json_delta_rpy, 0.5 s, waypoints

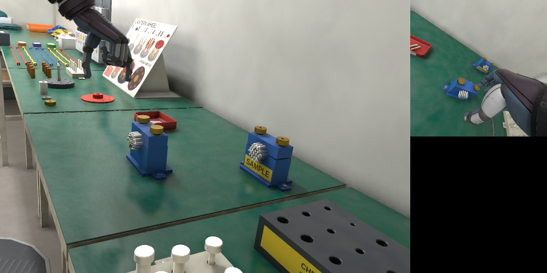R 467 -249 187, 0 0 -100, 100 9 0, 41, tips 12 3 104, 13 76 106, 6 36 62, -8 33 56, -18 33 50. Base. Camera 576 -932 312, 12 94 -32, 99 -9 11

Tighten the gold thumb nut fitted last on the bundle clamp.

{"done": true}
